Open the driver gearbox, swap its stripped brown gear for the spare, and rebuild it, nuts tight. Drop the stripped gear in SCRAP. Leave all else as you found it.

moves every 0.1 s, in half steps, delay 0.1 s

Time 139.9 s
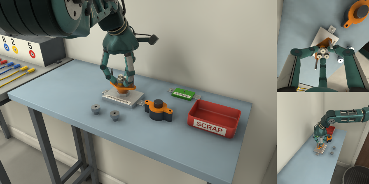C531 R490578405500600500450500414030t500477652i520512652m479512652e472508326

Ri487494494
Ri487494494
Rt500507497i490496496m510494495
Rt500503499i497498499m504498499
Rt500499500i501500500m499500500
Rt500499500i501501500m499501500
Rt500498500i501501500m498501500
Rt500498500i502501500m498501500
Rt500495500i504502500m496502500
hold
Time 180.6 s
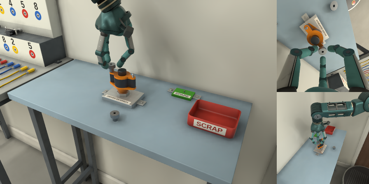C531 R481566410487599499401487493033t500475653i521512652m479512652e469497344

R500502500500382498500
R500506502502394498500
R502508502502410500500
R502508500502434500500
R502504500500460500500
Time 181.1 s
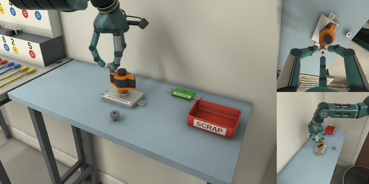C531 R481568410494599488451487414033t500475653i521512652m479512652e471503336

R500502498500482500500
R500500500500494500500
hold
hold
R500500498t500502500m501500500
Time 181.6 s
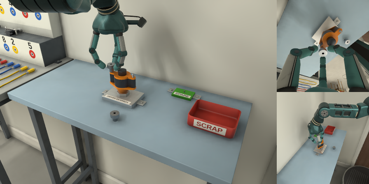C531 R481568410496599488468487406033t500475653i521512652m479512652e472503335

Rt500506500i496498500m504498500
R500500498500502500500
R500500500500504500500t500506500i496498500m504498500
R498500500500506500500t500501499i496498500m504498500
R500500500500510500500t500500499i496498500m501500500
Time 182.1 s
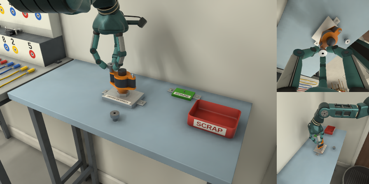C531 R481568410496599488466487407024t500481653i518510652m482511653e472503335

R500500498500528502500i496498500
R500500498500550502500t500506498i496498498m505497497
R500500498498582500500t500512495i490494494m513492493
R500500498498606500500m512493494
R500500496498620500500t500513495i489493494m512493494
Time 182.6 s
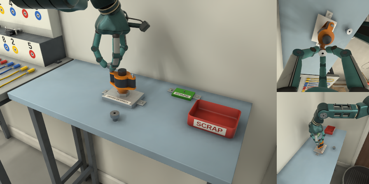C531 R481568410490599491428486432020t500481652i515509652m484509652e471502337

R500500496500622500500t500514494i487492492m514492493
R498500496498622500500t500515493i485491491m516490491
R498500496498622500500t500517492i483489489m518489490
R498500496498622500500i482489489m519489489
R496498498498622500500i482489489
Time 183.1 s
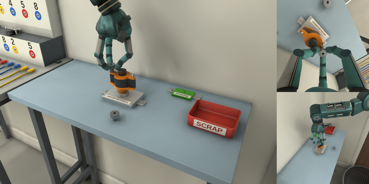C531 R482568410488599505406487533019t500482652i515509652m484509652e469494347

R496498498498622502500i482489489
R496498498500622502500
R496498498500620502500
R496498500500620502500
R498498500500622502500
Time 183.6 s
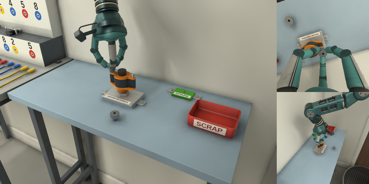C531 R481568410498599513486486598019t500482652i515509652m484509652e473483359

R498498500500622502500
R498498502500624502500
R498498502500622502500
R500498502500622500500
R500500502500620500500
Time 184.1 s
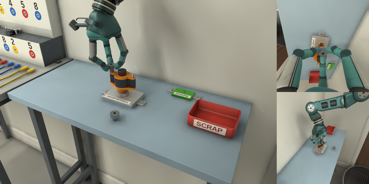C531 R481568410511599507581487557019t500482652i515509652m484509652e478486355

R500500502500622500500i482488488m518488489
R500498502502622500500i482488488m518488489
R502498502502622500500i482488488m518488489
R502500500502620500500i482488488m518488489
R502500500500620500500i482488488m518488489
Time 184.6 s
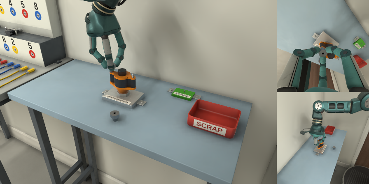C531 R481568410512599493587487453019t500482652i515509652m484509652e477498343

R502500500500620500500i482488488m518488489
R502500500500610500500i482488488m517488489
R502498498502592500500i482488488m518488489
R500498500502556500500i482488488m518488489
R500500500500522500500t500514494i485489491m515490492
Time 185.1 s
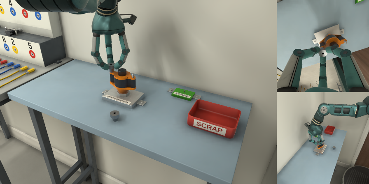C531 R481568410501599488513488402019t500482652i515509652m484509652e474503335

Rt500512495i488491493m512491494
Ri488491493m512491494
Rt500509496i491493494m509493495
R500500498500498500500t500503499i497497499m503498499
R500498498500494500500t500499500i501500500m499500500
R500498498500478500500t500499500
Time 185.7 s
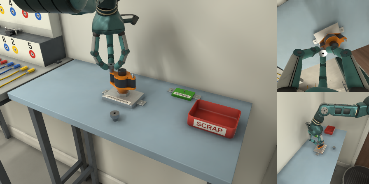C531 R481568410501599488510488401021t500481653i516509652m484509652e473503335

R500496500498456500500t500499499i501501499m499501499
R500492498498424500500t500498499i502501499m498501499
R500490498500396500500t500496500i504502500m496502500
R498492500502382500500t500496500
R498496500502380500500i503502501
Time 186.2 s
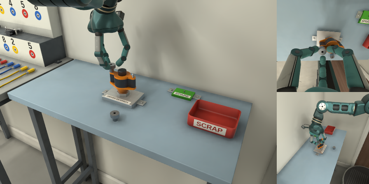C531 R481567410509599490566487426029t500477652i519511652m480511652e475502337

R500498500500378500500t500499500
R500500500500378500500
R500500500500380500500
R500500498500380500500
R500498498500378500500
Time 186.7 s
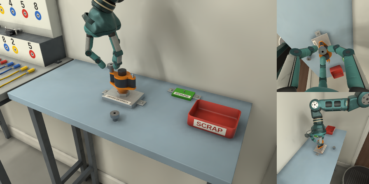C531 R481567410513599504596487524033t500475652i521512653m479512652e478493348

R500498500500378500500
R500500500500380500500
R500500498500378500500
R500500498500378500500
R500498500500378498500
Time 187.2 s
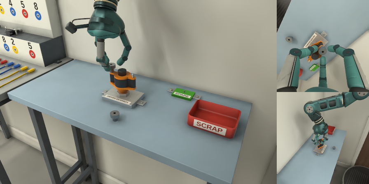C531 R482567410502599513522486597033t500475652i521512653m479512652e477483358

R500498502500380498500
R500500500500380498500
R500502498500378500500
R502500500500380500500
R502500500500380498500
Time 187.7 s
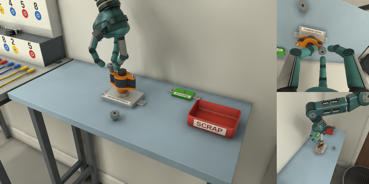C531 R481567410489599509424486564033t500475652i521512653m479512652e471488354

R500500500500378498500
R500500500500378498500
R500500502502378500500
R500502500502380500500
R500502500502382500500
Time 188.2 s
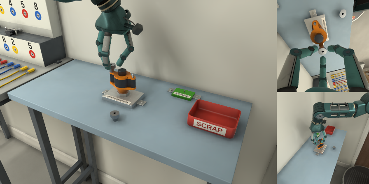C531 R481566410487599495409486462033t500475652i521512653m479512652e469499342

R500506500502394500500
R500510502502410500500
R500510500500436498500
R502504500500460498500
R502502498500480500500
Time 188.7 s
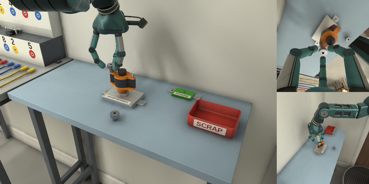C531 R481568410495599488463487408033t500475652i521512653m479512652e471503336

hold
hold
hold
Rt500505500i496498500m504498500
R500502500500502500500
Rt500505500i496498500m504498500
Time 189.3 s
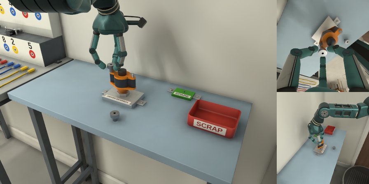C531 R481568410496599488468487406028t500477652i519511652m480511652e472503335

R500500500500502500500t500505500i496498500m504498500
R500498500500506500500t500505500i496498500m504498500
R500498500500512500500t500503498i496498498m504498498
R500500500500528500500t500511494i486492492m514492492
R500500498500550500500t500519490i477487485m523487485
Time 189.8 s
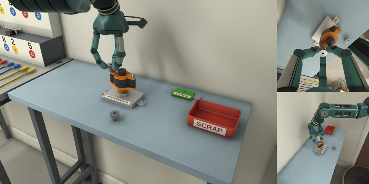C531 R481568410495599488461487409022t500481653i516509653m483510653e471503335

R500500498500578500500t500521489i475486483m525485483
R500498498500602500500
R500498498498614500500t500521489m524486484
R500498498498618500500i477487484
R500498498500616500500
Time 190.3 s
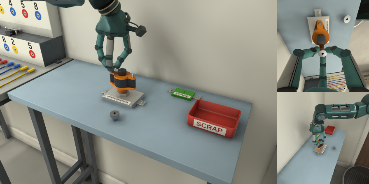C531 R481569410488599495407487466019t500482652i514508651m485509651e469500340

R500498498500616500500
R500498498500616502500
R500498498500616502500
R498498498498616502500
R498498498498616502500
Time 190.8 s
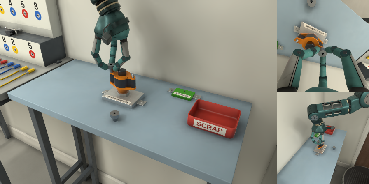C531 R481569410490599509424486563018t500482652i514508651m485509652e470491352

R498498498500616500500
R498498498500616500500
R498498498500616502500
R498498498500616502500
R498498498500616502500
